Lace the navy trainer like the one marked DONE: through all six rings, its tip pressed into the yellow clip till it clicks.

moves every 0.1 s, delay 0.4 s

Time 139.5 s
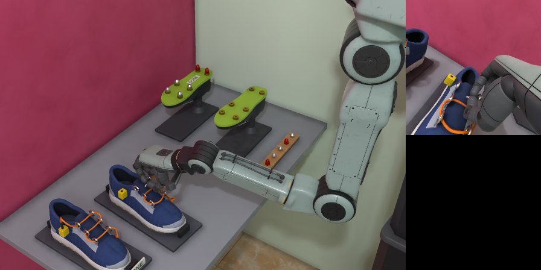C536 R457745534471594517427467560000t524541628i525561630m508553583r486549574e579710482

R493501494498499503500
R493500493498499503500t501508497m500501498r500501498
R496500495499499502500t500506498i499494497r500501498
Rt501505498i499495497m500501499
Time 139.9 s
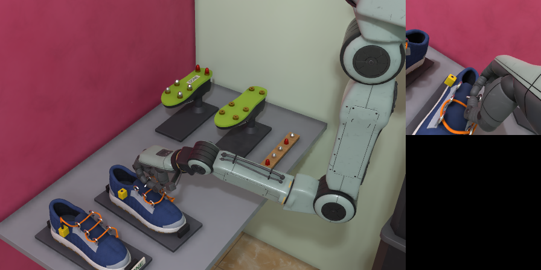C536 R456745533470594516427467559000t523541628i525561630m508553578r486550571e579710482

Rt500504499i499496498r500501500
Rm500500501r500500501
Rm500499502r500499502
hold
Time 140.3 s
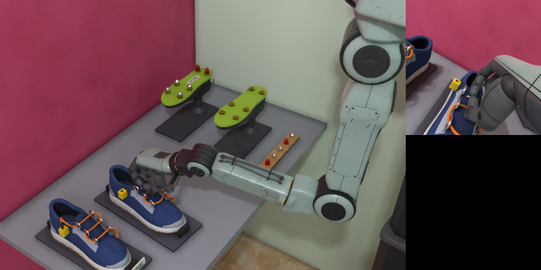C536 R454745531467593514427465559000t522542629i526560630m508554576r486551568e579710482

Rt500503499i500499498m500499503r500499503
Rt500501499i499506499m500497505r500499506
Rt500499500i498511500m500501507r500497508
Ri498511500m500500506r500498508
Ri499507501
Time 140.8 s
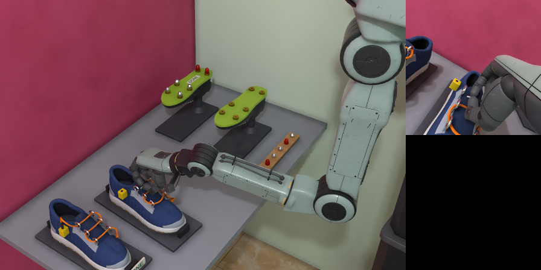C536 R454745531467593514427465559000t522541629i525560631m508553577r486551569e579710482

Rm500500503
Ri500502501m500500503
hold
Rm500500503
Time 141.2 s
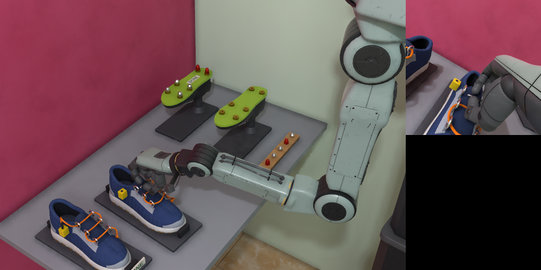C536 R454745531467593514427465559001t522541628i524570630m508553584r487548577e579710482

hold
Ri499500500
hold
R500501501
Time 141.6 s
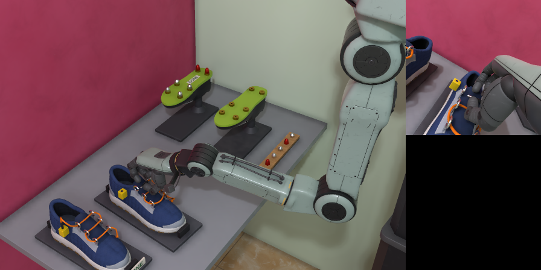C536 R454745531467593514427465559003t522540629i524573631m508552588r486548580e579710482

R503501504
R505501506499500499500
R506501507i500499501
R506500507499500499500
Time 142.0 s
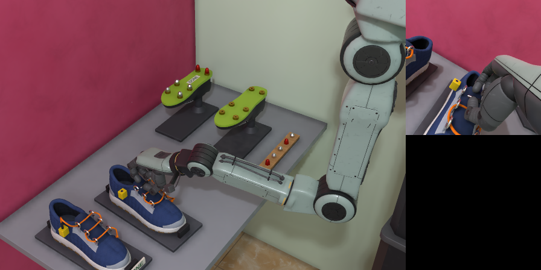C536 R454745531467593514427465559003t522540629i524573631m508552590r486548580e579710482

hold
R501501502
hold
hold
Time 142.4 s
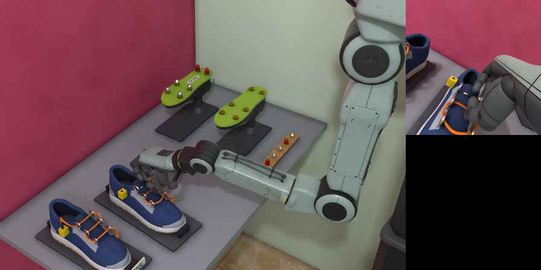C536 R456745533468594513427466559003t522540629i524572630m508552590r486548580e580710482

Rt498503500i500496500
Rt498505500i501494500
hold
Rt498505499i501494499
Ri501494499
Rt498505499
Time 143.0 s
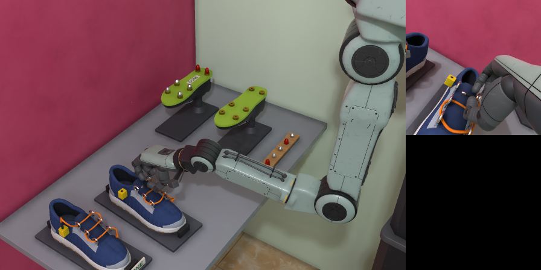C536 R457745534468594513427467560002t524541629i524571631m508552590r486548580e580710482

Rt498502499i500498499m500500499
Rt498505497i500496497m500500497r500501498
Rm500500496r500500497
Rm500500496r500500496
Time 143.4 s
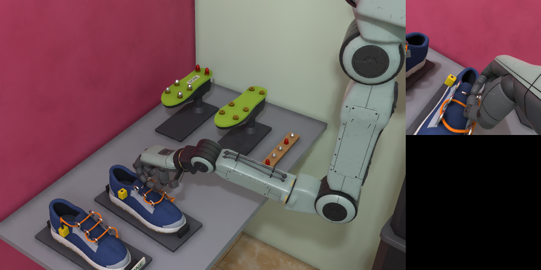C536 R457745534468594513427467560000t525543629i525564631m508552590r486548580e580711482

Rt498506498i501495498m500500496r500500496
hold
Rt498507497i501494497m500500496r500500497
Rt498508497i501493496m500500496r500501497
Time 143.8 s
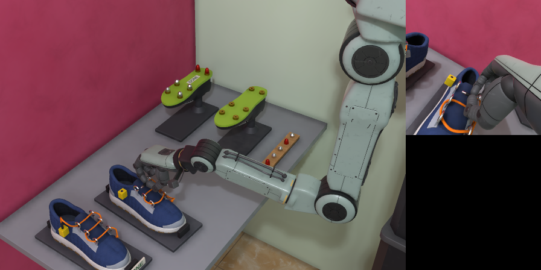C536 R457745534468594513427467560000t525544629i525563631m508552587r486549578e580711482

hold
Rt498508496m500500496r500501497
R498492500
R496479499499499499500m500501497r500501497
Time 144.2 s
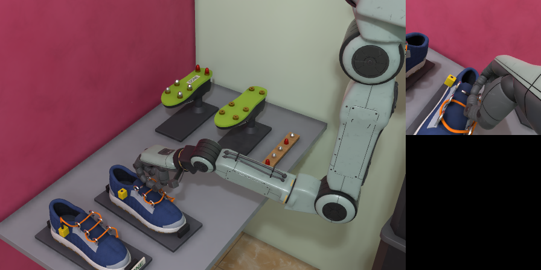C536 R457745534468594513427467560000t525544629i525563631m508552583r486548574e580711482

R495479498497499499500
R497491499495499499500t500507497m500501498r500501498
R499505500496499499500t500506497i501494496m500501499r500501499
R500516501498499499500t500504498i501496497
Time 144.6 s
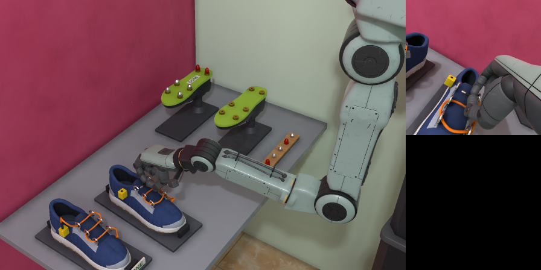C536 R457743534468594513427467560000t524544629i525563631m508552578r486550570e580711482

R500516501m500500501r500500501
Rm500499502r500500502
Rm500499502
Rm500500502
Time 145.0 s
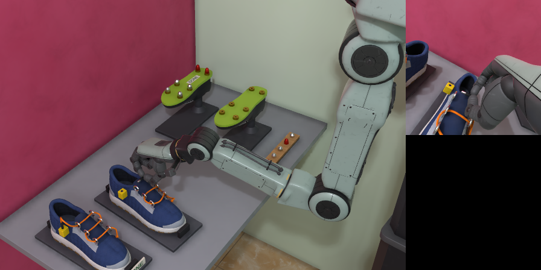C536 R455739533470595507426472561000t523545629i525564631m508554576r486551568e576710483

hold
R499501499497500502500
R499501498493500505500
R498501496494500505500
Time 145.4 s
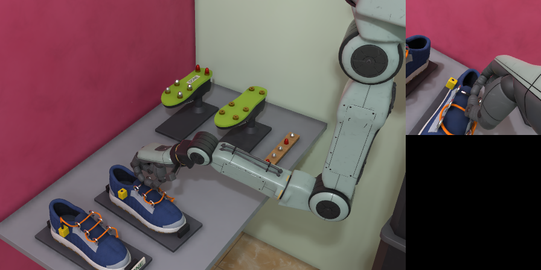C536 R455743533470595507425473560000t523545629i525564631m508553578r486551569e577710483

R496500494
R495500494
R495500494
R495500494
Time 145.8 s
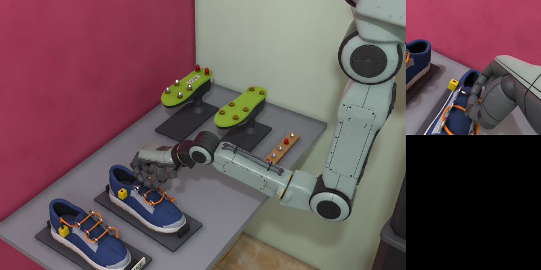C536 R455744532466594501426473562000t523545629i525564631m508554578r486551569e577710483

R495499494
R497499496
R499500498
hold
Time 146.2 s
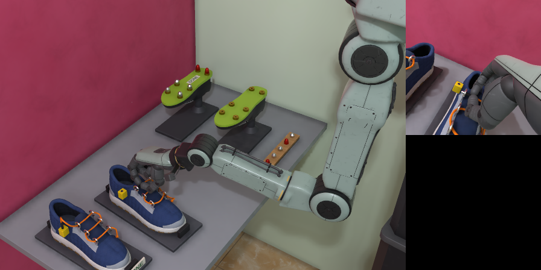C536 R453744529465594500427473562000t523545629i525564631m508554578r486551569e577710483

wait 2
Rt501502499i501497499
Rt500501500i500499500
Rt500499500i500501500
hold
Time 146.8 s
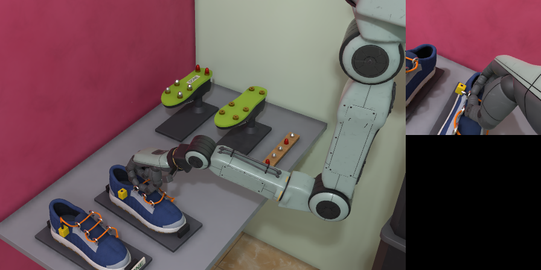C536 R451744528465594500427473562000t523545629i525564631m508554578r486551569e576710483

Rt500498500i500502500
hold
Rt500496500i499504500
Rt500494500i499510499m500499504r500499504
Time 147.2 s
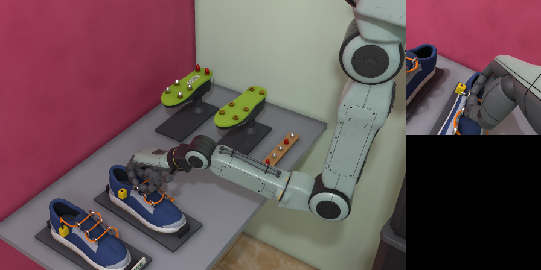C536 R452744528465594500427473562000t523544629i525564631m508554578r486551569e576710483

Rt500496500i499509499m500499507r500499506
Rt499498500i499505500m500500507r500499506
Rt499500500m500500506r500499506
Rt499501500i500499500m500500504r500498504
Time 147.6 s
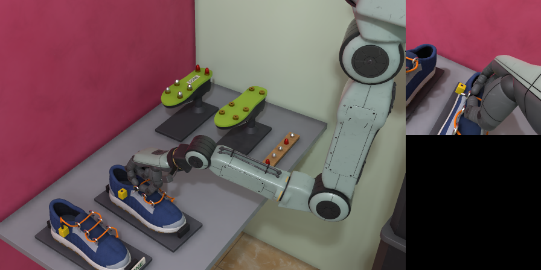C536 R452744528465594500427473562000t523541629i525568631m508554579r486551569e576710483

Rr500499503
Rm499500502
hold
R501500501502500499500
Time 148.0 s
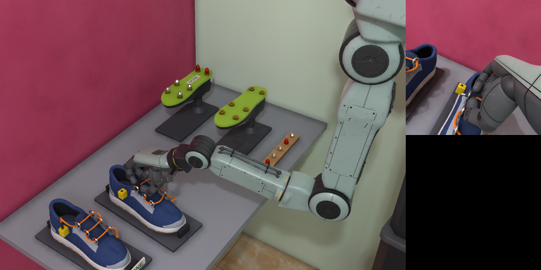C536 R451744528465594500427473562007t522538629i524575631m508553587r486549577e576710483

R504501504507501498500
R506501505510501497500
R504500503
R501500501502500499500
hold
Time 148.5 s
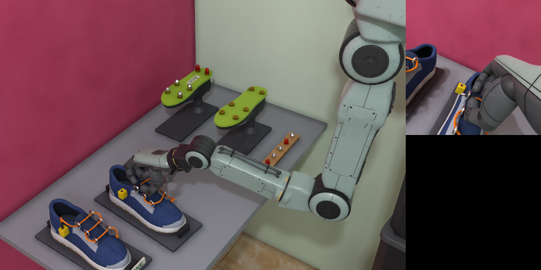C536 R452744528466594501426472562005t522539629i524574631m508552590r486549579e576710483

hold
Rt500502500i500497500
Rt500504500i500495500
Ri500495500
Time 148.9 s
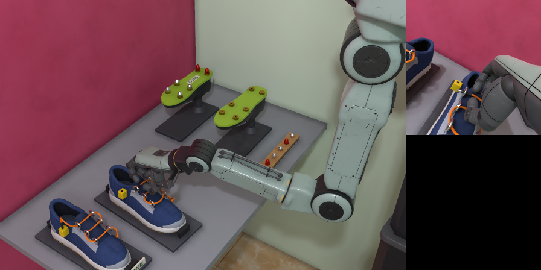C536 R453744530468594510426469560005t522539629i524574631m507552590r486549579e578710483

Rt500504500i501495500
Rt500503500i501495500
Rt500503500i501495500
Rt500504500i500495500
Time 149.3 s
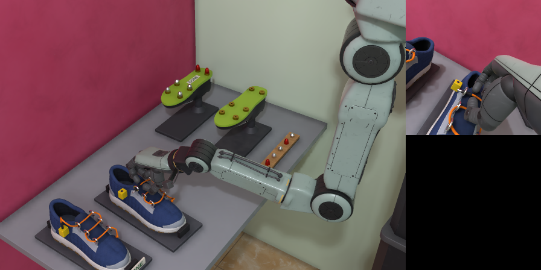C536 R453744530468594510426469560003t522541629i524572631m507552590r486549579e577710483

Rt500504499i500495499
Rt500505499i501494498
Rt500505499i500499499
Rt500501499i500498499
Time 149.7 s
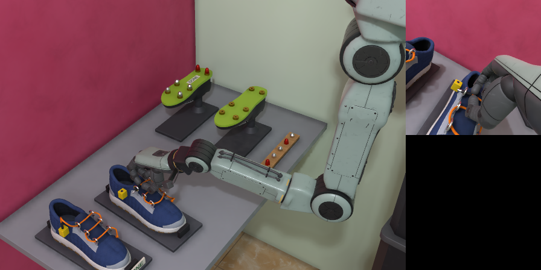C536 R453744530468594510426469560000t522545629i525566631m507552590r486549579e577710483

Rt501504497i501495497m500500499r500500499
Rt501504497m501500496r500500496
hold
Rm500500496r500500496
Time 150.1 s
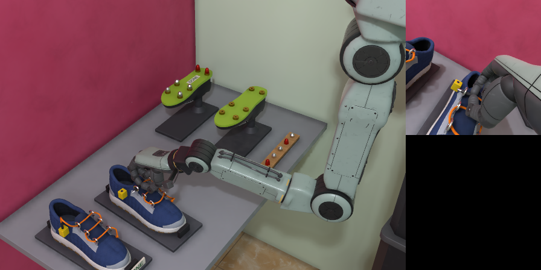C536 R453744530468594510426469560000t522546630i525564632m507552589r486549579e577710483

Rm500500496r500500497
Rm500500496r500500497
Rm500500496r500501497
R499500499m500500496r500501497
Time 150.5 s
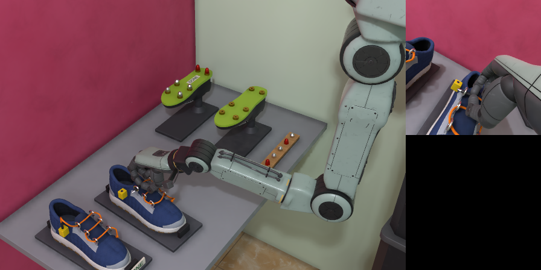C536 R453744530468594510426469560000t522546629i525564631m508553586r486549576e577710483

R499500498
Rm500501498r500501498
Rr500501499
R500499500
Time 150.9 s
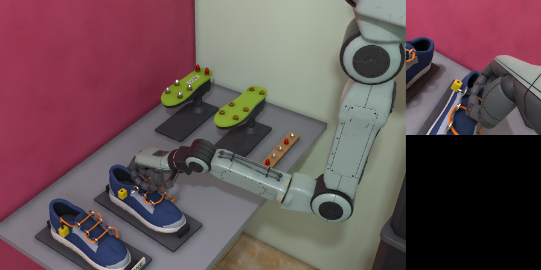C536 R453744530468594510426469560000t522546629i525564631m508553582r486549572e577710483

Rm500500501r500500501
hold
Rt500501498i500500498m500499504r500499503
Rt500496499i499506499m500500507r500499506
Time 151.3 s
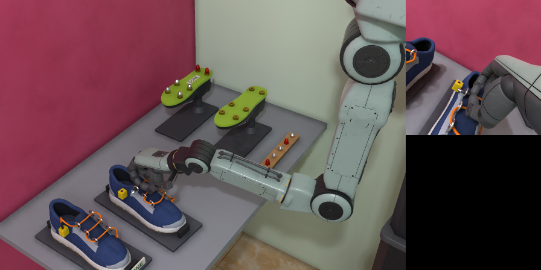C536 R453744529468594510426469560000t522546629i525564631m508553578r486550570e577710483

Rt500493500i499510500m500501506r500498508
Rt500493500i499509500m500501505
Ri499505500r500499504
Rm500500502
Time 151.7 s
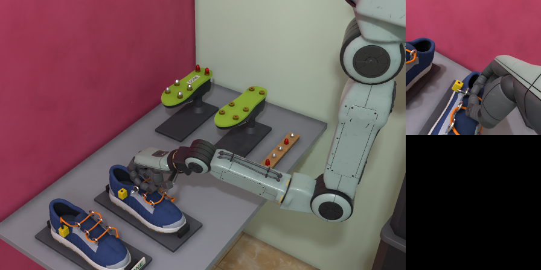C536 R453744529468594510426469560000t522546629i525564631m508553580r486550571e577710483

Rm500499502
hold
hold
R500492500501501498500m500500501
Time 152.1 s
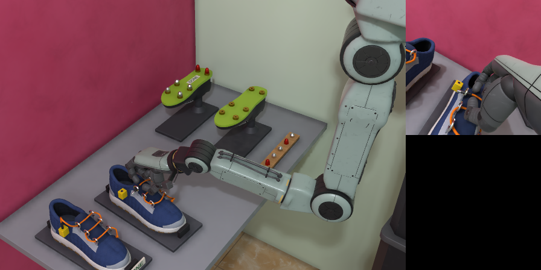C536 R453744529468594510426469560006t522539628i524574630m508554587r486548579e577710483

R498485499502502496500
R492488492503502496500
R488496486503501495500
R489503487503501495500
R493508492503501496500
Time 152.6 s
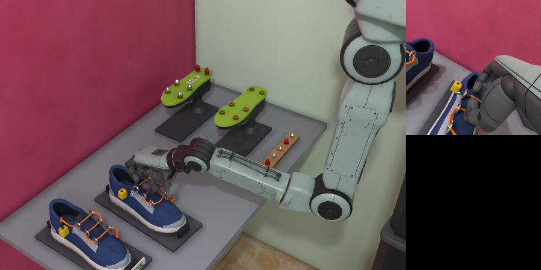C536 R453741530470595511426470560006t522538628i524574630m508553589r486548580e577710483

R497513496
R499515499500500499500
R501510500
Rt499500501
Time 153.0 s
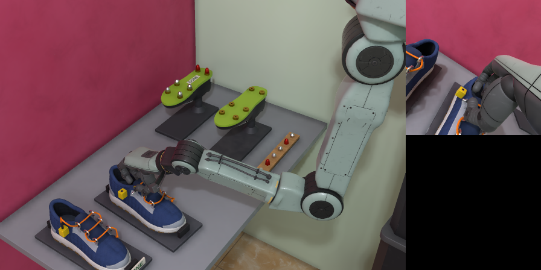C536 R449741525477596516425472560006t522538628i524574630m508553590r486548580e571710483

Rt498500501
hold
hold
hold
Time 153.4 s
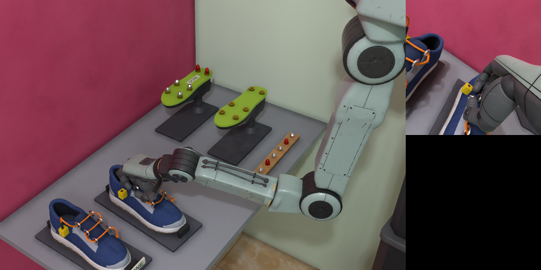C536 R449745524479596517425473561006t524539628i524574630m508553590r486548580e570710483

Rt498502500i500498500
Rt499504500i501495500
Rt499504500
Rt499504500i501495500
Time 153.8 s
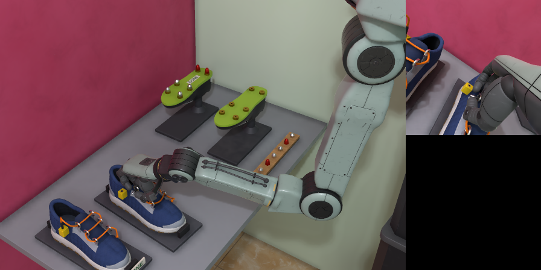C536 R449745524479596517425473561005t523539629i524574630m508553590r486548580e570710483

Rt498503500i500495501
Rt498503499i500495500
Rt498504499i500495500
Rt498504500
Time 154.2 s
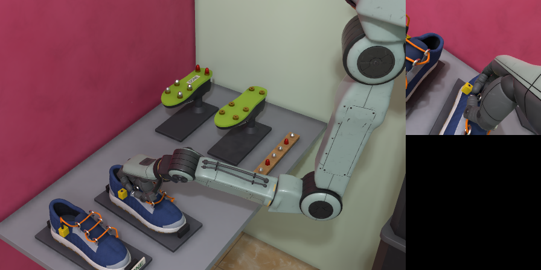C536 R449745524479596517425473561000t524542629i525570630m508553590r486548580e570710483

Rt498504500
Rt498501499i500498499
Rt499503497i501495497m500500497r500501497
Rt499506495i502493495m500499496r500500496
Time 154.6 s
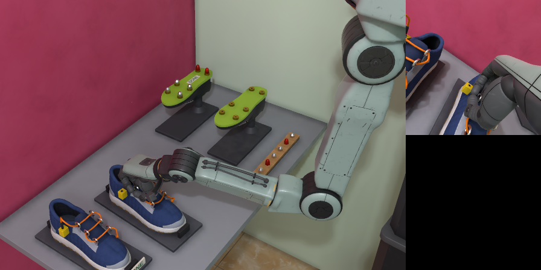C536 R449745524479596517425473561000t524544629i525564631m508553590r486548580e570710483

Rt499507496
Ri501493496m500500496r500500497
Rm500500496r500500497
R501501502m500500496r500500497
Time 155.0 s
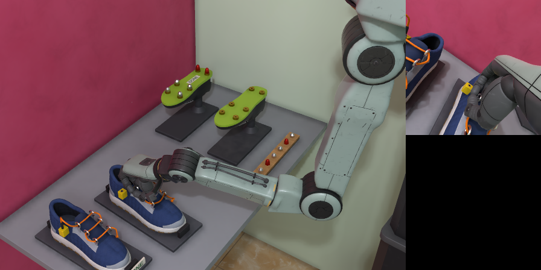C536 R449745524479596517425473561000t524545629i525563631m508553588r486549578e570710483

Rm500500496r500501497
R499501499m500500496r500501497
R495500494
R490499489m500500497r500501497
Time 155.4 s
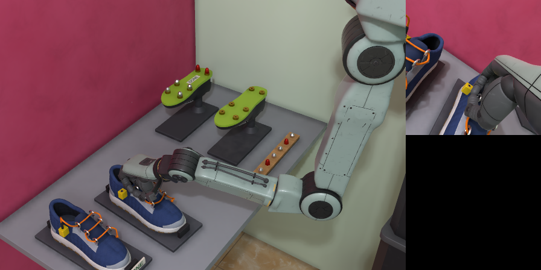C536 R448745524479596517425473561000t524545628i525563630m508552583r486548574e570710483

R488496486t500505498i501495497m500501497r500501497
R490495488t500503499i501497499r500501498
Rm500501500r500501500
R499499499m500500502
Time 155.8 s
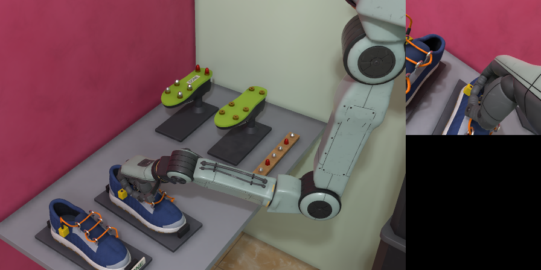C536 R447745522479596517425473561000t523545628i525563631m508552579r486549571e569710483

Ri500497498r500500501
hold
R497504495498499499500
R492512483494496497500
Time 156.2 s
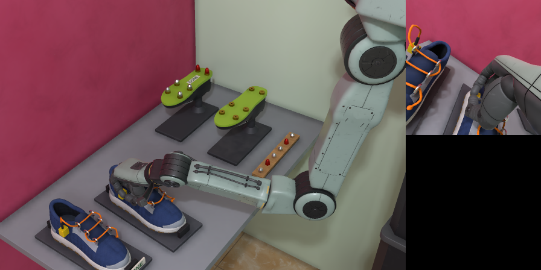C536 R443744518479596517425473561000t523545629i526563631m508553576r486551569e566709483

R490521477492494495500
R492528481492494495500
R497532487493495496500t501504498i501496497
R501534492494496497500t501505498i501495497m500501499r500501499
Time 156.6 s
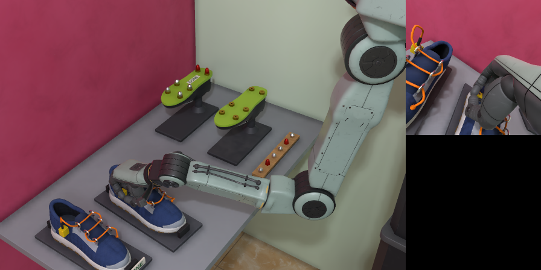C536 R443745516480597514424475560000t523545629i525563631m508553578r486551569e565709483

R502531496495497498500t501506498i501494497
R501525498t500507497i501494496m500501498
R501521499t501507497i502493496r500500499
R501518499i501494496
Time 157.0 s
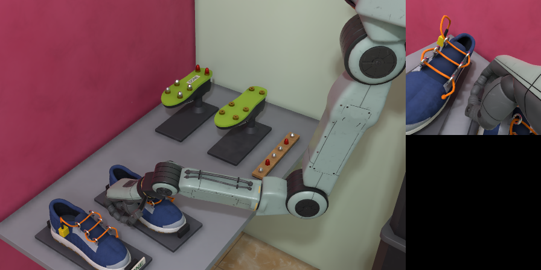C536 R440758508487599502418488555000t523545628i525563631m508553578r486551569e561708484

R501514499t501504498i501496497
Rt500503499i500497498m500499501
R500501500r500500501
Rm500499502
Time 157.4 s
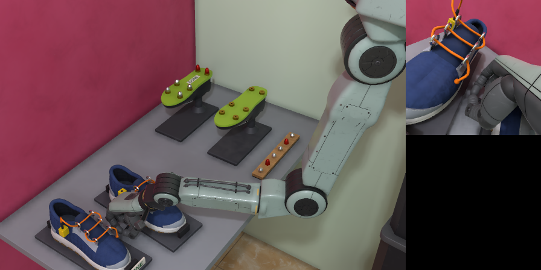C536 R441770507488599499417491554000t523545629i526563631m508554576r486551568e560708484

Rr500499502
hold
hold
Rt500501499i500498499
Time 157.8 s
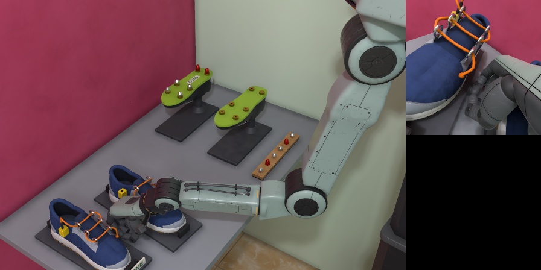C536 R441772506488599499417490554000t523545629i525563631m509553577r486551568e560708484

Rt500499500i500501500r500501499
hold
Rt500499500i500501500
Rt500498500i500502500m500500501r500499501
Rt499495500i499507500m500499506r500498505
